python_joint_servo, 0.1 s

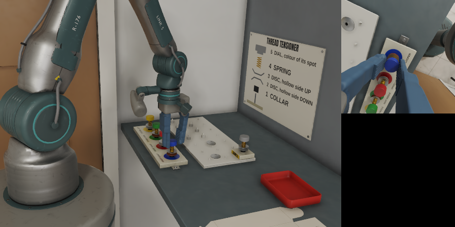R joints 23 21 129 1 30 -70, 406 -160 63, 1 0 -100, -73 69 0, 28. Torso joints 123. Base. Camera -549 -507 517, 89 32 -33, 34 -94 2
arm.servo_j([0.404, 0.364, 2.246, 0.009, 0.525, -1.226])
arm.gripper.move(0.028)
torso.move(0.123)
base.move(0.000, 0.000, 0.000)

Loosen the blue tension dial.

arm.servo_j([0.416, 0.371, 2.235, -0.002, 0.543, -1.744])
arm.gripper.move(0.000)
